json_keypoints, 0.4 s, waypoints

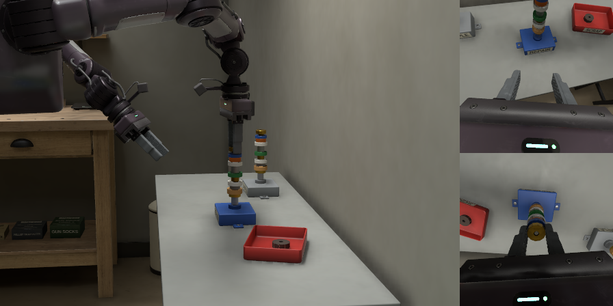R 555 1 183, 0 0 -100, 12 99 0, 28. L 396 105 162, 60 -39 -70, -55 -84 0, 52. Base. Camera -101 -1484 467, 39 90 -18, 92 -40 0
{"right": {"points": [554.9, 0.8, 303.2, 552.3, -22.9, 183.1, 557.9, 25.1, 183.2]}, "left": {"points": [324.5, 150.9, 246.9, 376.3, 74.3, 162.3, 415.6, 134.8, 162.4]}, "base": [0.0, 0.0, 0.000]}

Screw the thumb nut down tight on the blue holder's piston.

{"right": {"points": [554.7, 1.1, 303.1, 549.7, -30.0, 183.1, 559.8, 32.5, 183.1]}, "left": {"points": [325.0, 151.2, 248.1, 376.4, 74.9, 163.0, 415.4, 135.6, 162.7]}, "base": [0.3, 0.0, 0.000]}
